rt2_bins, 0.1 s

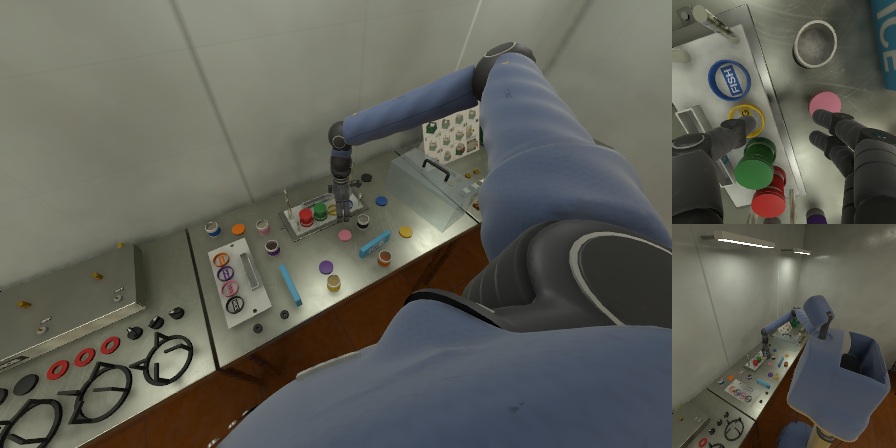R 707 -408 91, 0 0 -100, -94 35 0, 70, tips 0 -47 177, 15 45 178, -15 45 178. Base. Head -30 52. Camera 122 -46 888, 53 -31 -79, -50 -86 0

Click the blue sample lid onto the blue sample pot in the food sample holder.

0 127 126 135 128 128 126 137 128 128 128 128 128 128 128 128 128 128 128 128 128 128
